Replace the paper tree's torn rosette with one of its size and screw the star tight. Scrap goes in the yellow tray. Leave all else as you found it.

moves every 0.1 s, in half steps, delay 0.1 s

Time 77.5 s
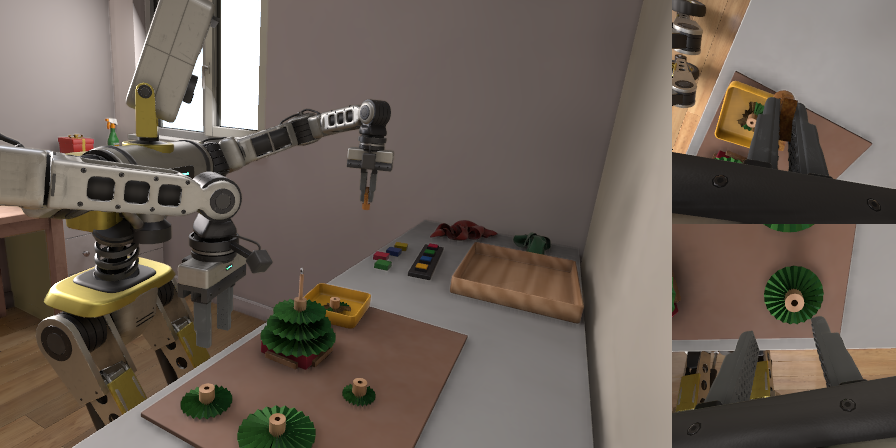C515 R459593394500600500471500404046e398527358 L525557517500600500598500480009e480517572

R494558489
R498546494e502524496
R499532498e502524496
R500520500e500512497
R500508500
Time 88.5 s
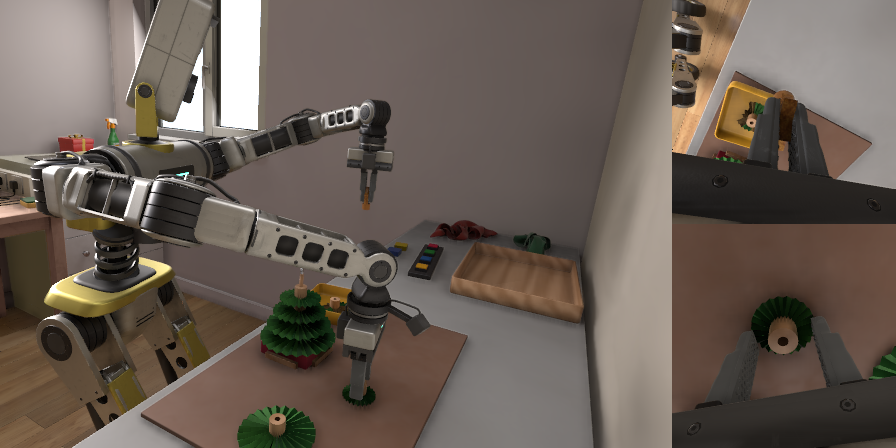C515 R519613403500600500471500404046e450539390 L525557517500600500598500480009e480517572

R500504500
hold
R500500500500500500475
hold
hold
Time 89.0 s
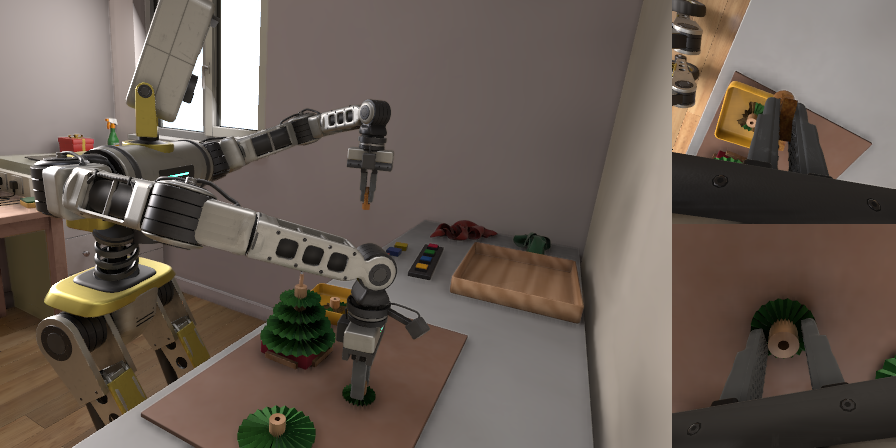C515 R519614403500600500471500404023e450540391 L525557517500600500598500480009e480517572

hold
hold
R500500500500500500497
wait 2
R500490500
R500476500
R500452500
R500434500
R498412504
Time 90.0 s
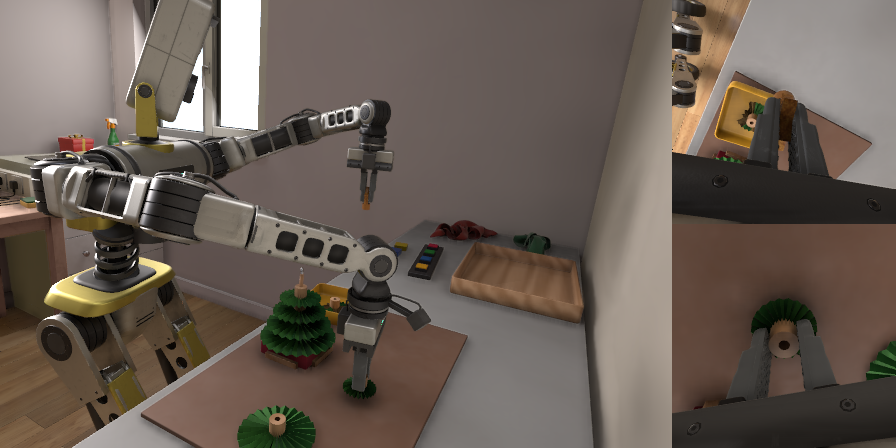C515 R519609403500600500471500404023e450537390 L525557517500600500598500480009e480517572

R495398507
R489392511
R482394519e484440500
R474398531e479440499
R465406543e479444499
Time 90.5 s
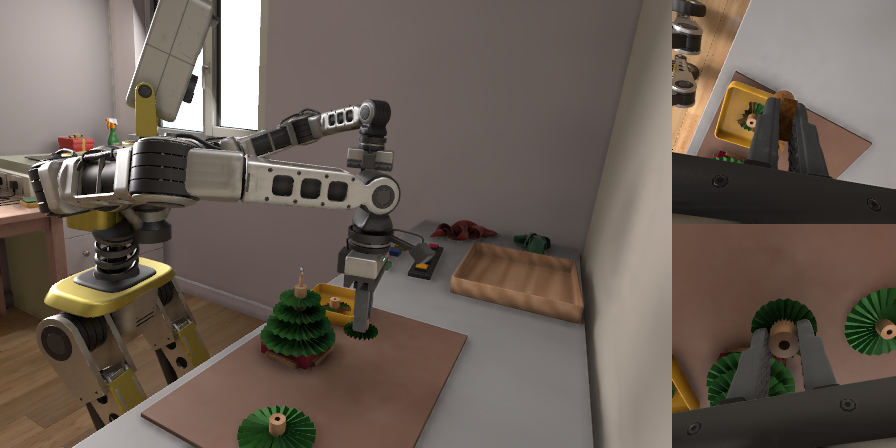C515 R517582406500600500471500404023e447524389 L525557517500600500598500480009e480517572

R454422554
R446436563
R437458572
R435476576
R439494571
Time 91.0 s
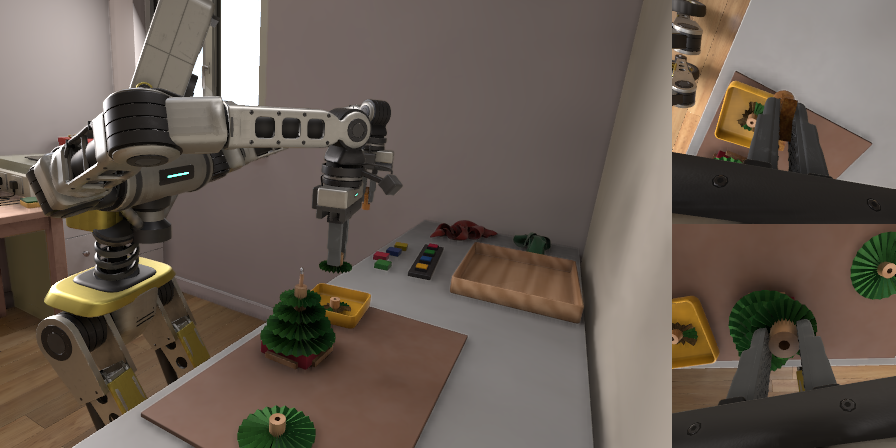C515 R504563421500600500471500404023e440511387 L525557517500600500598500480009e480517572

R449506561e490482503
R462520545
R475526533
R488526517
R495520507
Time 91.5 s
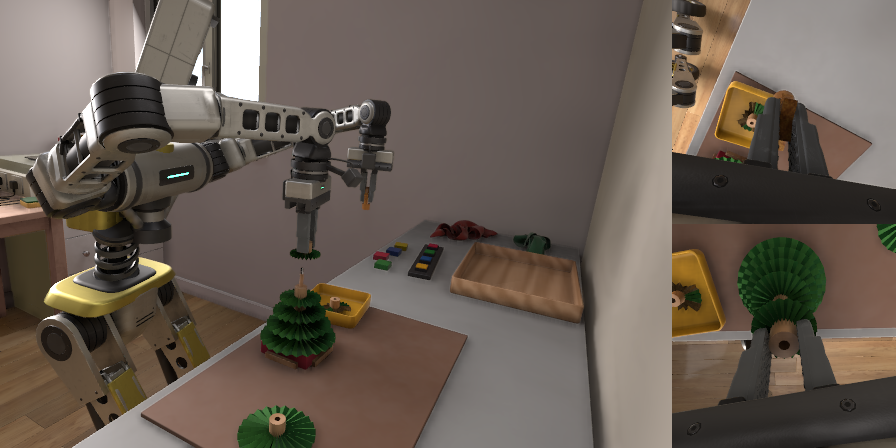C515 R491566436500600500471500404023e438508387 L525557517500600500598500480009e480517572

R498510501
hold
hold
R500508500
R501514502
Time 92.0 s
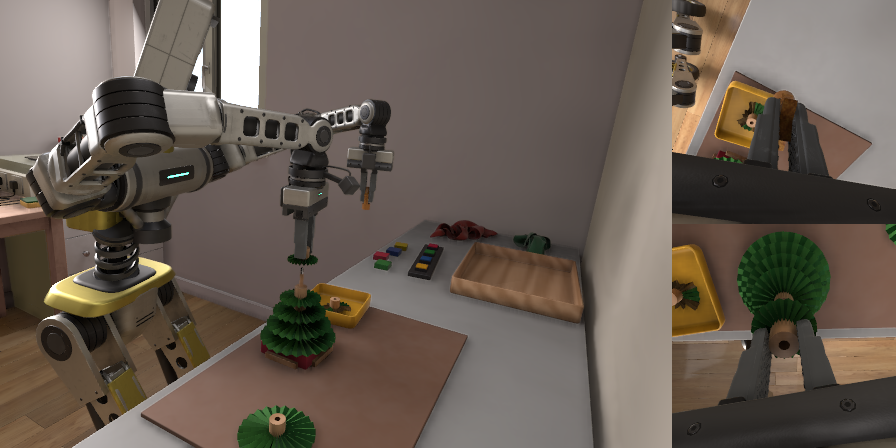C515 R491568436500600500471500404023e438509387 L525557517500600500598500480009e480517572

R502516499
R500514500
R500514500
R500512500
hold
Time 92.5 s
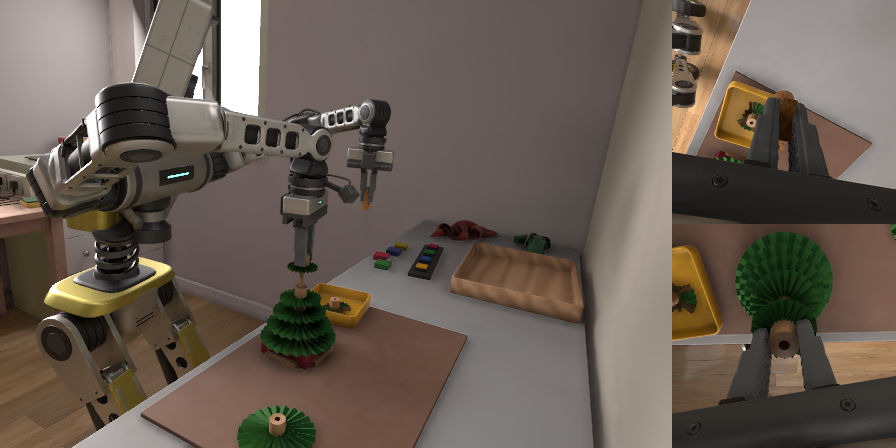C515 R491572436500600500471500404023e439510386 L525557517500600500598500480009e480517572

hold
hold
R500510500
R500520500
R500530500
R500534500
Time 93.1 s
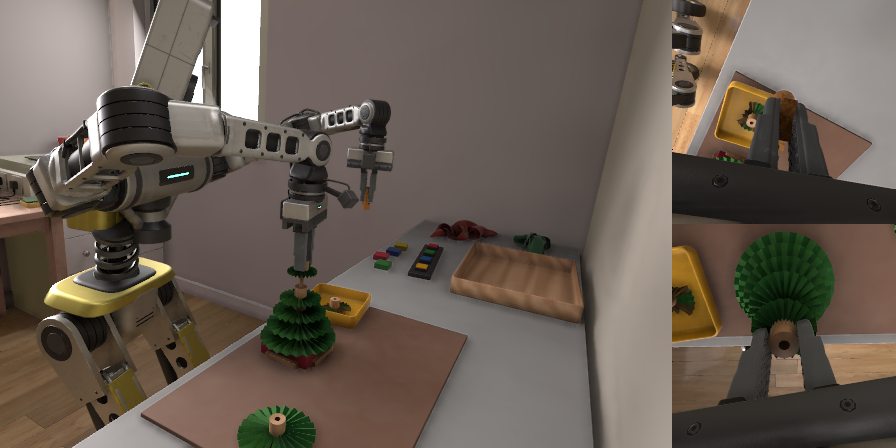C515 R491575436500600500471500404023e440512386 L525557517500600500598500480009e480517572

R500528500
R500516500
R500508500
R500506500500500500523
hold
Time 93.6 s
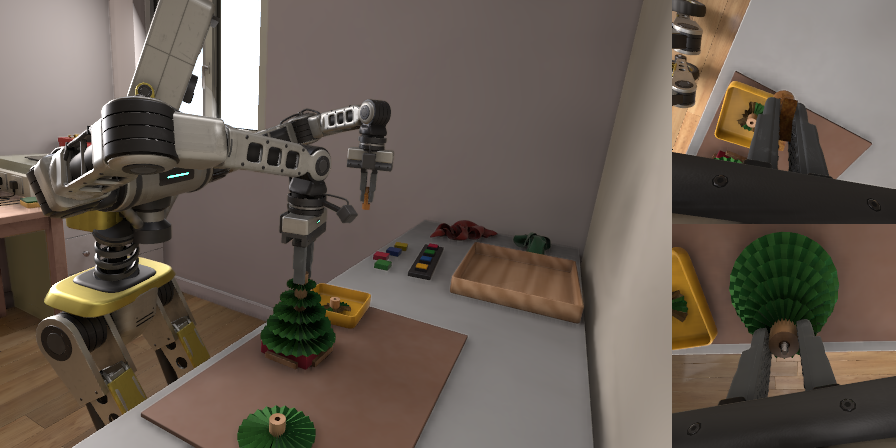C515 R491580436500600500471500404023e440514386 L525557517500600500598500480009e480517572

hold
hold
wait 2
R500490500 L495500491
R500478500 L490500477
R500458500e491478505 L480500455
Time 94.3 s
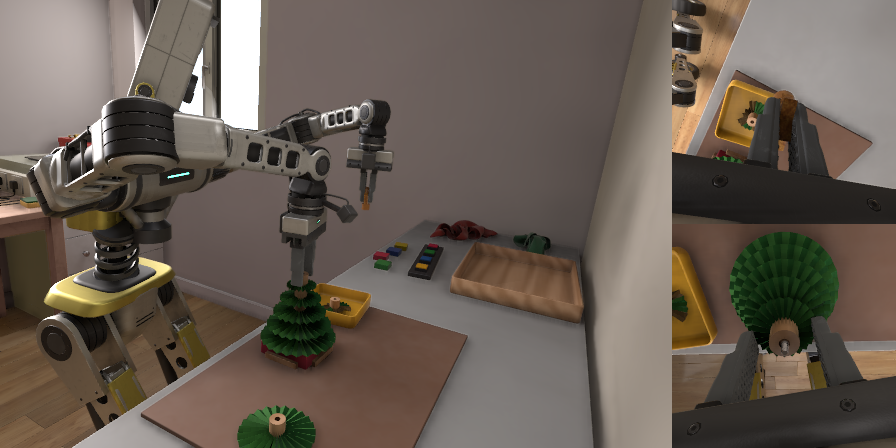C515 R491578436500600500471500404046e440514386 L524557515500600500598500480009e481517571

R499442496e488472504 L472502435
R490436485e477472493 L463502414
R477442467 L458502401
R461458444 L455502395
R447472427 L455502395e513482426
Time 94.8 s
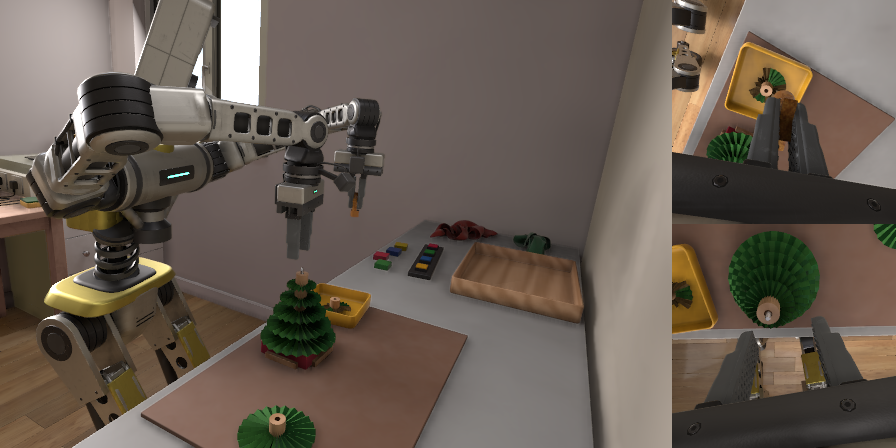C515 R488565431500600500471500404046e435508384 L516557495500600500598500480009e484514561

R442486416 L455502395e509482421
R440494415 L457502397e507486418
R440498415 L455504398e503490413
R440500415 L455502398
R440502415 L457500397
